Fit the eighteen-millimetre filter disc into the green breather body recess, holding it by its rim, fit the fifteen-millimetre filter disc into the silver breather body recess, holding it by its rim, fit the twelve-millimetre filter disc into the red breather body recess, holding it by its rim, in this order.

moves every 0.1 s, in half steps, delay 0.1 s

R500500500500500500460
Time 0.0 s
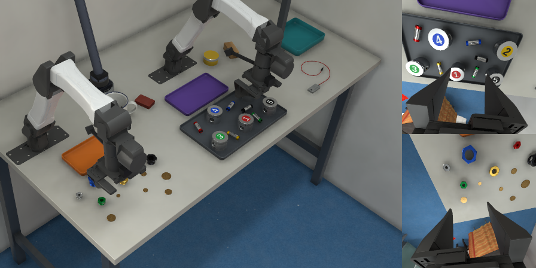C544 R462819528500600500569500572075 L565821635500600500569500572075

R507506513499498499460
R521516531496498499465
R534528551494496497500
R547538569493496496500
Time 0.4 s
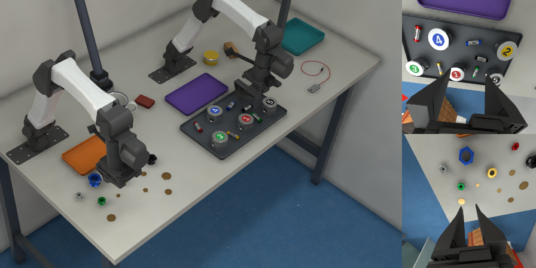C544 R464821531501600499569501573026 L565821635500600500569500572075

R552544582493496496500
R550546586493496496500
R549550588493494496500
R548554584491494497500
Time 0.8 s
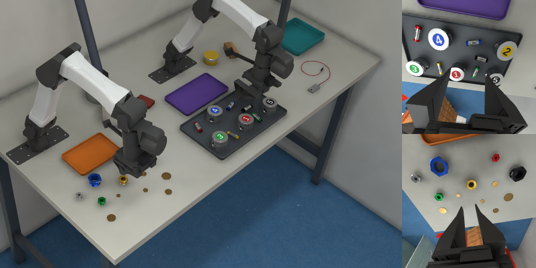C544 R474829546504600494566502575026 L565821635500600500569500572075

R546556574493496499500
R541560561494496497500
R532554542494496497500
R523544525
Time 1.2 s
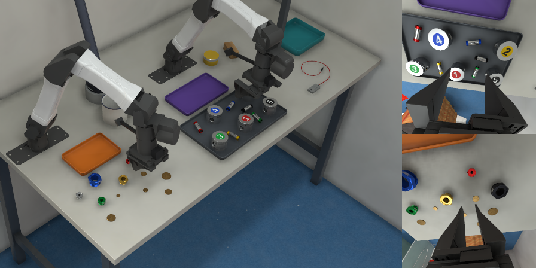C544 R483839559506599490564504577026 L565821635500600500569500572075

R514528511496498499500
hold
hold
R500502500
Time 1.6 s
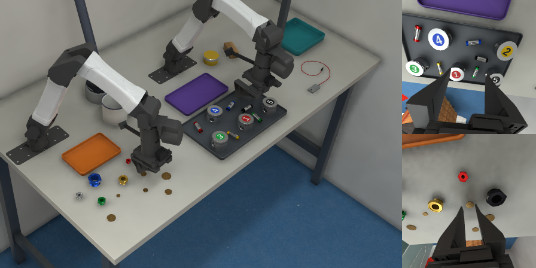C544 R485844561507599488563505578026 L565821635500600500569500572075

hold
R503508497
R507516496500498500500
R508520497
R504522498
R501516499
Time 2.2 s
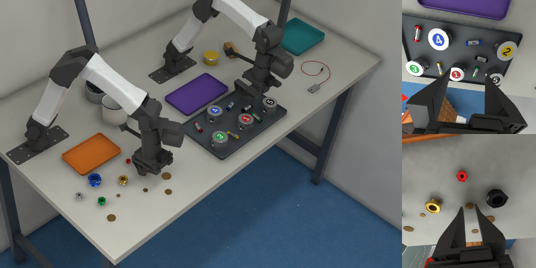C544 R486846561507599488562505578026 L565821635500600500569500572075

hold
hold
R500506500500500500484
hold
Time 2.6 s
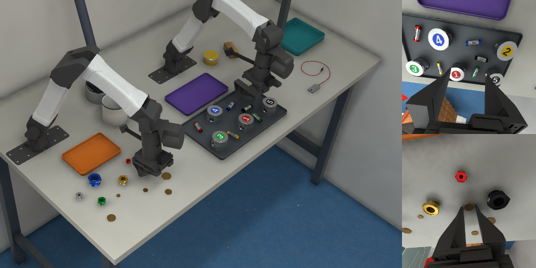C544 R486847561507599488562505578026 L565821635500600500569500572075

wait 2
R497504497
R497494497
R493482496
R481460485502502504500
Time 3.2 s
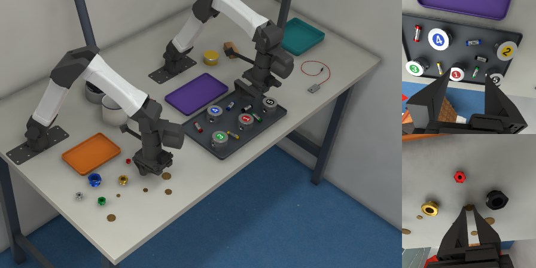C544 R486847561507599489562504578017 L565821635500600500569500572075

R468446470503504506500
R451446453504504507500
R436458439504504507500
R426470430506504506500
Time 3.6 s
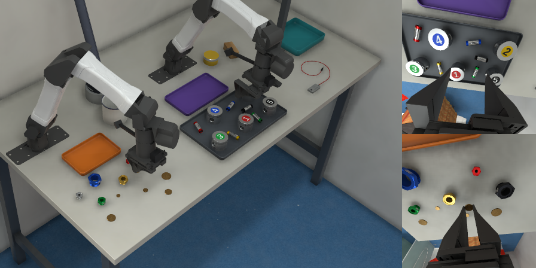C544 R479838555503600491564505577017 L565821635500600500569500572075

R423480427506504506500
R422492426506504506500
R423502427506506506500
R435514435507506507500
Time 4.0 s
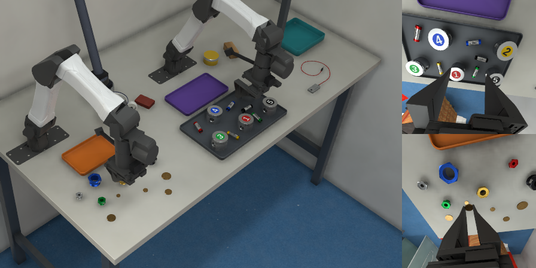C544 R465835541500600494566505575017 L565821635500600500569500572075

R452522446506504506500
R468526461506502506500
R482524475
R493516487
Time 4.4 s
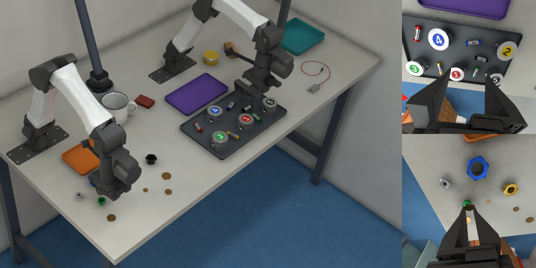C544 R456839532496600498568505573017 L565821635500600500569500572075

R498506496501502499500
hold
hold
R503508500500502500500
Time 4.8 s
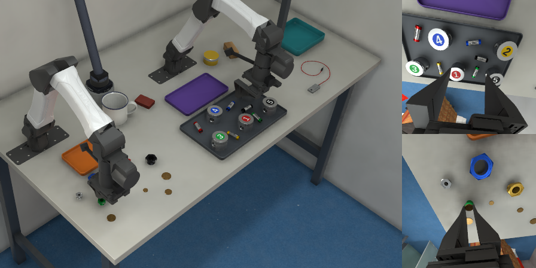C544 R456840531496600498569504573017 L565821635500600500569500572075

R507512498500504500500
R506512497
R506510497
hold
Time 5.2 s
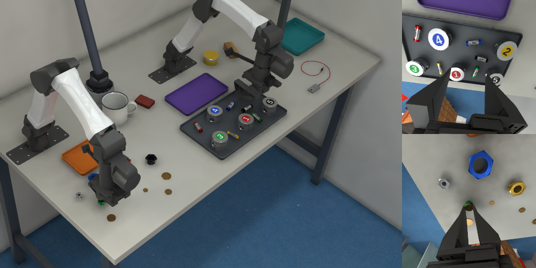C544 R456842531496600498570504572017 L565821635500600500569500572075

hold
hold
R503502497500500500500
R503506494500498500500
R504508496
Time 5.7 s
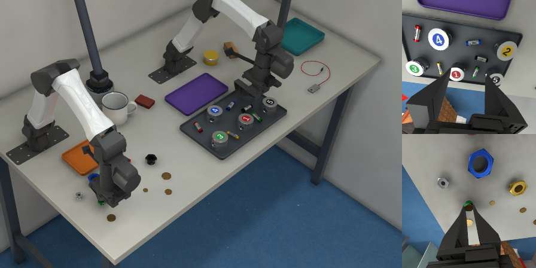C544 R457842530495600498570504572017 L565821635500600500569500572075

R504508496
hold
hold
R503504497500498500510
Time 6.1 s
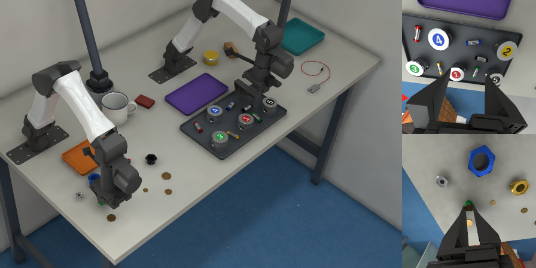C544 R457843530495600498569504572017 L565821635500600500569500572075

R503502497500498500503
hold
hold
hold
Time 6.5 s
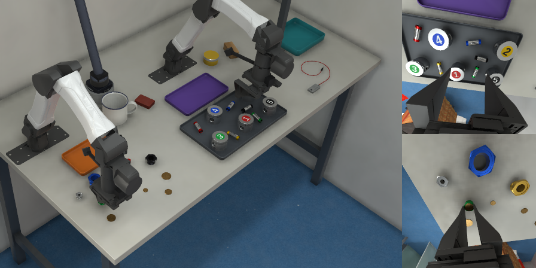C544 R457843530495600499569504573020 L565821635500600500569500572075

hold
R501502499
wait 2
R500492500
R504480504499500499503
R524472515496500496500
R546472527496498493500
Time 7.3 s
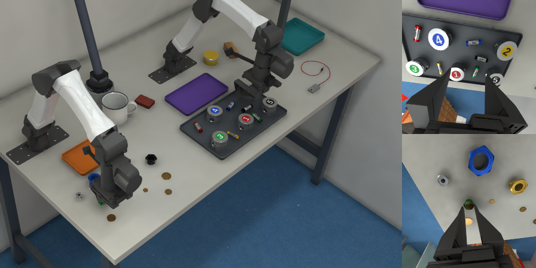C544 R458841530496600498569504573023 L565821635500600500569500572075

R569480541494498492500
R582490547493498493500
R589502551491498492500
R588514550491498492500
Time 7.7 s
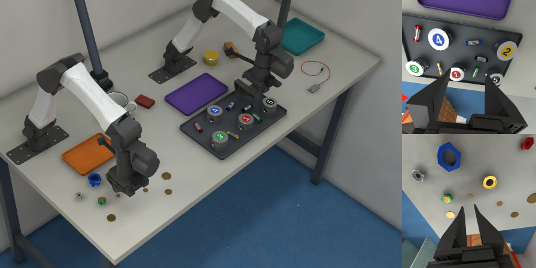C544 R471838537501600494568504573023 L565821635500600500569500572075

R580522543491498492500
R567526534493500493500
R549526521494500494500
R530524509496500496500
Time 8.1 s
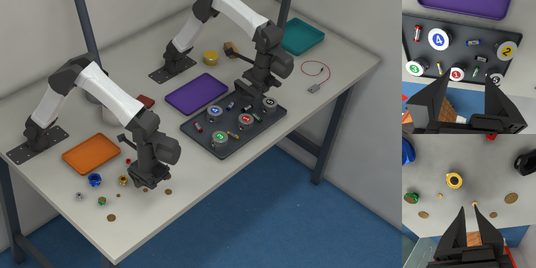C544 R485842544506599489567505574023 L565821635500600500569500572075

R517516502
hold
hold
hold
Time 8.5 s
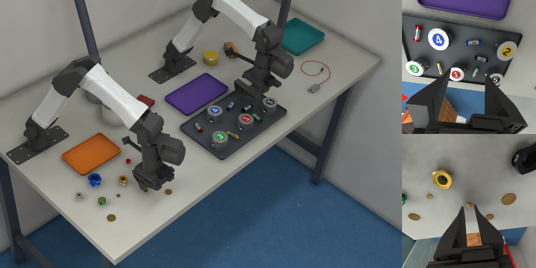C544 R488845545507599487567505574023 L565821635500600500569500572075

R501506496500496500500
R504512493500494500500
R504516496
R503518497
hold
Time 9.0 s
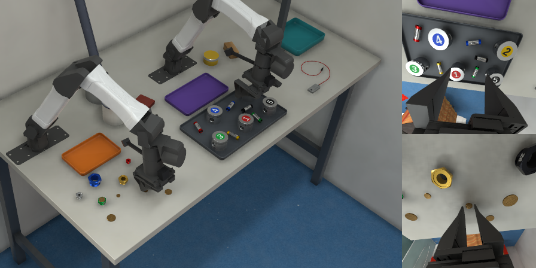C544 R488846544507599488565505576023 L565821635500600500569500572075

hold
R500504500
hold
R500504500500498500486
hold
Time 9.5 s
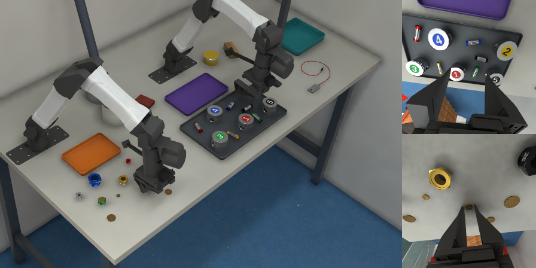C544 R488847544507599487565505576023 L565821635500600500569500572075

hold
R499504499499500501500
R499502499
R499494499
R493480499
R474460495502504504500
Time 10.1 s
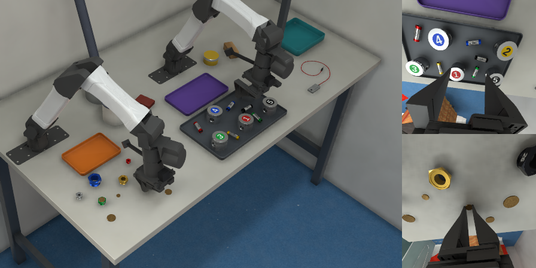C544 R489847545507599488565505576014 L565821635500600500569500572075

R453444491504508504500
R425446484506510506500
R400458480506510506500
R385472479507510507500
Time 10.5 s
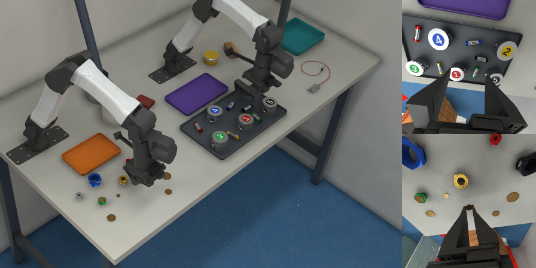C544 R479838543504599490569504573014 L565821635500600500569500572075

R378480481507510507500
R378492478507510507500
R379502479507510507500
R391514479507510507500
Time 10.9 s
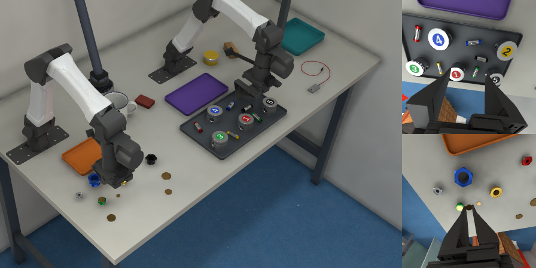C544 R456835539499600494573505568014 L565821635500600500569500572075

R408522481507510504500
R437526485506508503500
R460524487506506503500
R483516492
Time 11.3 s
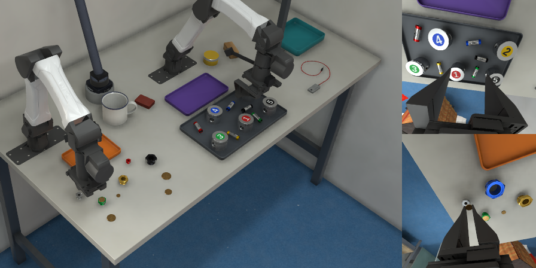C544 R440839536496600498577504564014 L565821635500600500569500572075

hold
R499502499500500500500
hold
R501502501
R503508500500502500500
R501514499500504500500
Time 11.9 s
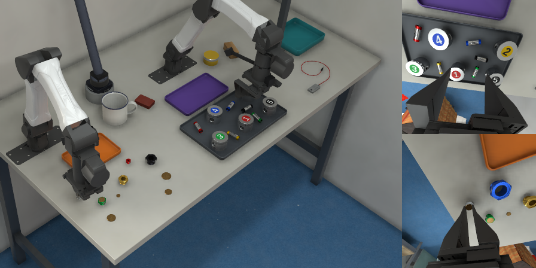C544 R439840535495600499578504563014 L565821635500600500569500572075

R503514497
R504510498
hold
R500504500
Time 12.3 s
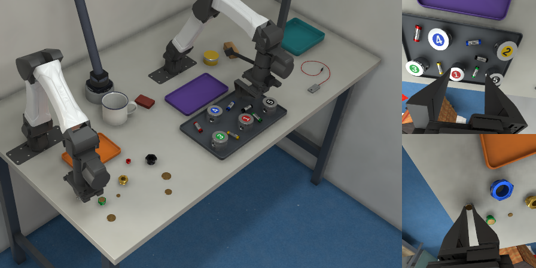C544 R440842535495600499579504562014 L565821635500600500569500572075

hold
hold
R501502499500502500500
R506504497
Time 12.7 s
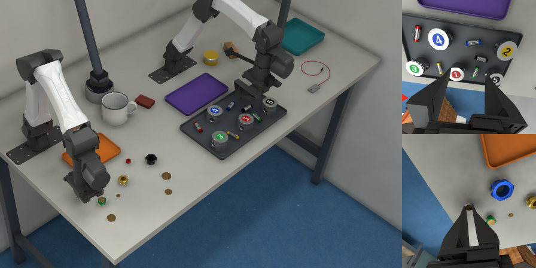C544 R439843534495600499579504562014 L565821635500600500569500572075

R506508497
R504508496
R503506497
hold
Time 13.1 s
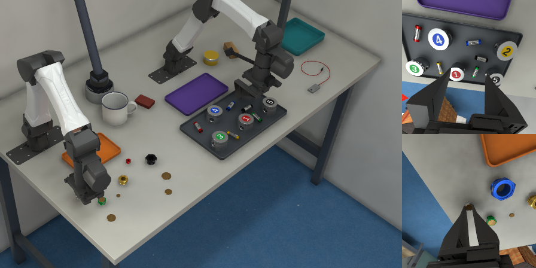C544 R440844534495600499579504561014 L565821635500600500569500572075

hold
R501502499499502499510
R501500499499502499503
hold
R503500500500500500500
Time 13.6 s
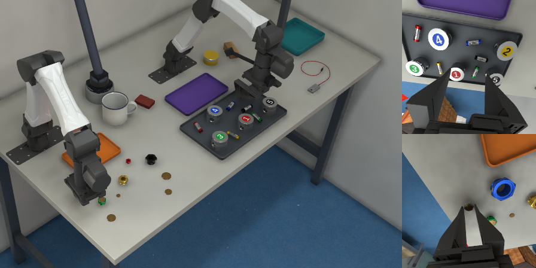C544 R440844534495600499579504561019 L565821635500600500569500572075

hold
R501500499
hold
hold
R500490500
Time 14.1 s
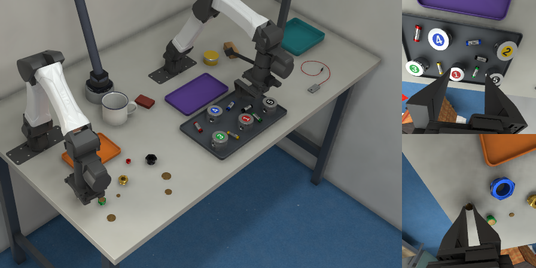C544 R440844534495600499579504561017 L565821635500600500569500572075

R503480503499498499503
R529474508496490496500
R558476514493480493500
R587486519490474490500
